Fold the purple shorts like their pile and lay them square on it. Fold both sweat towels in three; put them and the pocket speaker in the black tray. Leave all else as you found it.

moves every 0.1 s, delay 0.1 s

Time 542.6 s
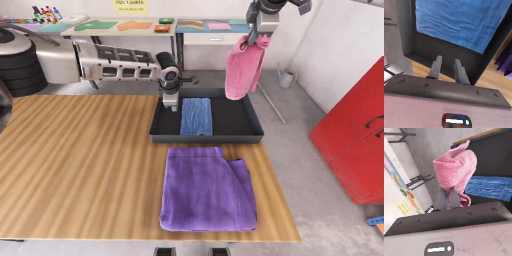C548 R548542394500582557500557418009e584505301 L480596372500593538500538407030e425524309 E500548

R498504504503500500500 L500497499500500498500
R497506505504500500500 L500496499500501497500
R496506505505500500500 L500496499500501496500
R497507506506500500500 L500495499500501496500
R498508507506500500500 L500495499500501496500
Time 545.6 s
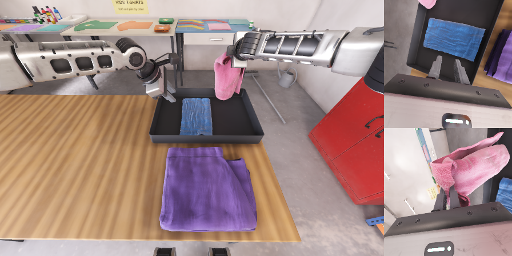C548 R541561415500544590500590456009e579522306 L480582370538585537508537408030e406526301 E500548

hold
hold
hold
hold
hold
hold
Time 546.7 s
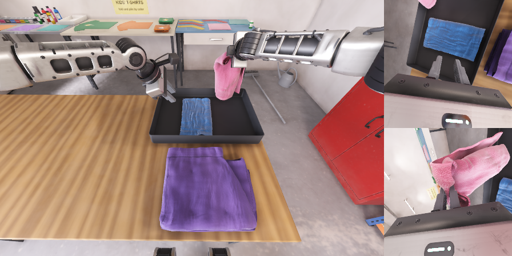C548 R541561415500544590500590456009e579522306 L480582370538585537508537408030e406525301 E500548

hold
hold
R500501498
R500502497
R501503496
R501504495500500500500
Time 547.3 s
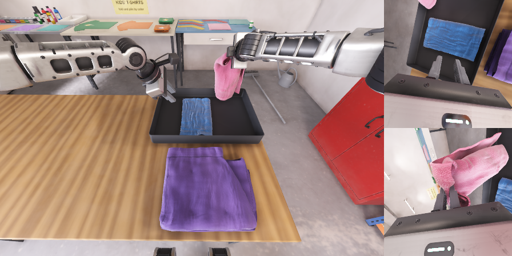C548 R541561414500544590500590456009e580522306 L480582370538585537508537408030e406525301 E500548

R500504494e503498499
R500504494500500500500
R500503494
R501504494499500500500
R501504494
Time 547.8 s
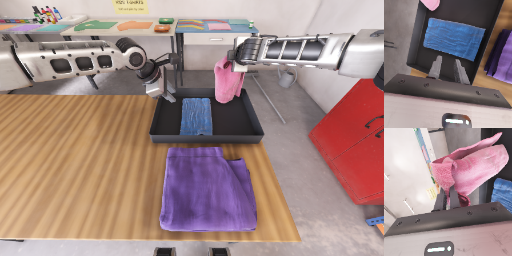C548 R541563411500545589500589455009e582521305 L480582370538585537508537408030e406525301 E500548

R501504493
R500505493500500500500
R501505493
R501506492499500500500
R501506492
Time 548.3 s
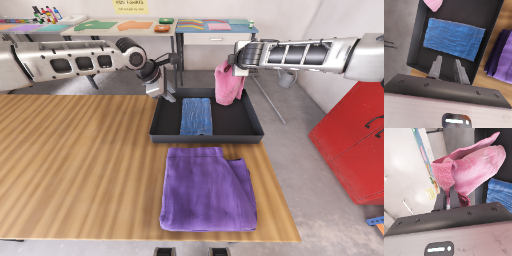C548 R542566407500546589500589454009e585522304 L480582370538585537508537408030e406525301 E500548

R500506492499500500500
R501506492499500500500
R501506491499500500500
R501507491499500500500
R501507491498500500500
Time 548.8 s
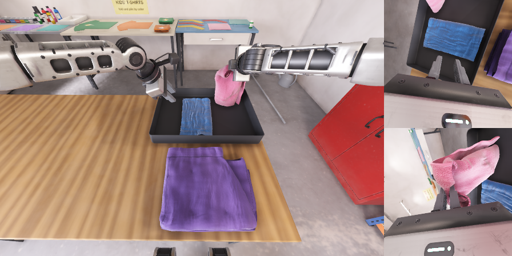C548 R542569403500548588500588452009e588523303 L480582370538585537508537408030e406525301 E500548

R501507491498500500500
R501507490498500500500
R501508490498500500500
R501507490498500500500
R501507490498500500500
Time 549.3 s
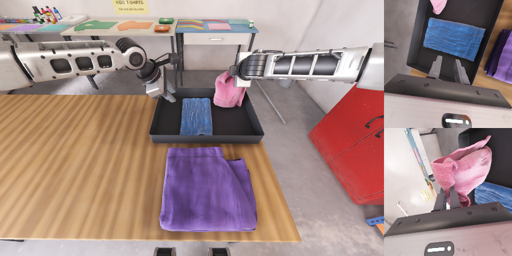C548 R542573398500552586500586448009e590523301 L480582370538585537508537408030e406525301 E500548

R501508490498500500500
R501509490498500500500e503498498
R501509490497500500500
R501507490497500500500
R501509489497500500500
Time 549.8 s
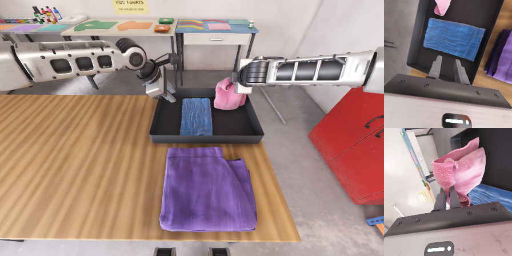C548 R543578392500555583500583445009e593523300 L480582370538585537508537408030e406526302 E500548

R501509489497500500500
R501509489496500500500
R501509489496500500500
R501509490496500500500
R501510490497500500500
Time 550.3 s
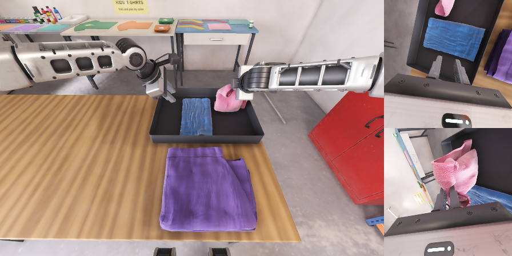C548 R543583386500560580500580440009e595524299 L480583370538585537508537408030e406526302 E500548

R501510490497500500500
R501510489496500500500
R501510490496500500500
R501510490497500500500
R501510490497500500500
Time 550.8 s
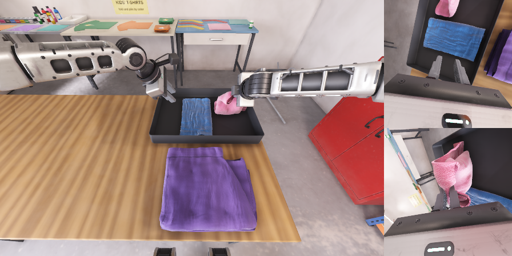C548 R544588381500565576500576435008e596525298 L480583370538585537508537408030e406526302 E500548

R501510490496500500500
R501511491496500500500
R501511491496500500500
R501510491495500500500
R501510491495500500500
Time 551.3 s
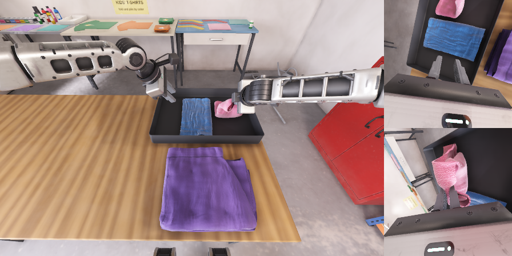C548 R545593376500569572500572431008e598526297 L480583370538585537508537408030e406526301 E500548

R501510492496500500500
R501511492496500500500e500500500
R501511492496500500500e500500500
R500510492496500500500e500501500
R500511492496500500500e500501500
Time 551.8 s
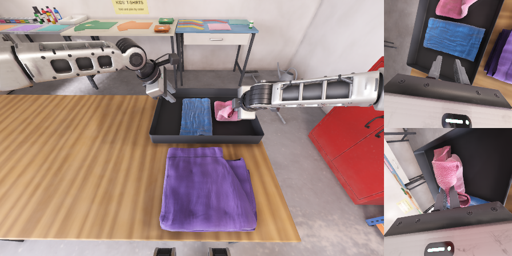C548 R545599372500574567500567426008e598527297 L480583370538585537508537408030e406525302 E500548

R501510493496500500500
R500510493496500500500
R501510493496500500500
R501510494496500500500
R501510495496500500500
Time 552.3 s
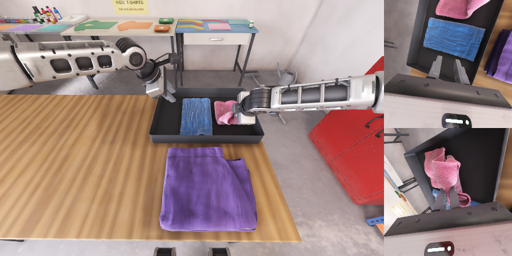C548 R546604368500579562500562421008e598528297 L480582370538585537508537408030e406525302 E500548

R500510495497500500500
R500509495497500500500
R500509495497500500500
R501509495497500500500
R501509495497500500500
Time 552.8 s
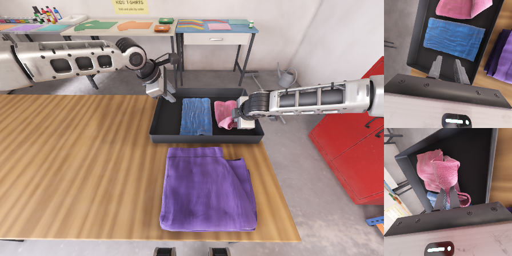C548 R546609365500582557500557418008e597529297 L480582370538585537508537408030e406525301 E500548

R501508496497500500500
R500507497497500500500
R500507497
R500507497498500500500
R500507496497500500500
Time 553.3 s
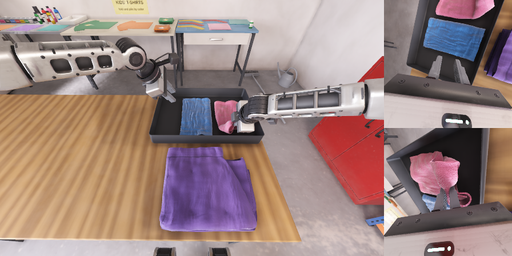C548 R546613363500584554500554416008e597531297 L480582370538585537508537408030e406525301 E500548

R500507497
R500507497498500500500
R500506498498500500500
R500505498
R500503499499500500500
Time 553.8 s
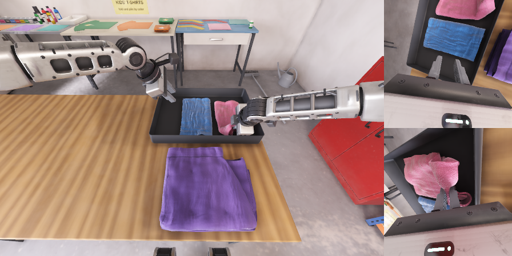C548 R546617362500586551500551414008e596532298 L480582370538585537508537408030e406525302 E500548

hold
R500500500
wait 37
R500497501
R500493502501500500500
R500490503502500500500e502493499
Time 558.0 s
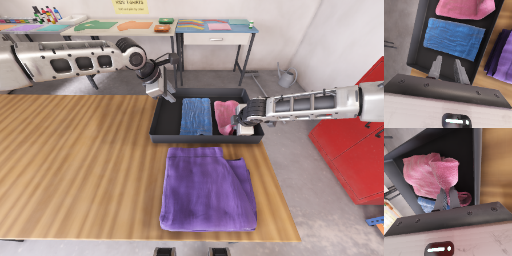C548 R546616362500586551500551414008e596533298 L480582370538585537508537408030e406525301 E500548

R500490504502500500500e501493500 Le500498500
R500489505502499500500e501493500
R500488505502499500500
R500488504502500500500
R499487505503500500500
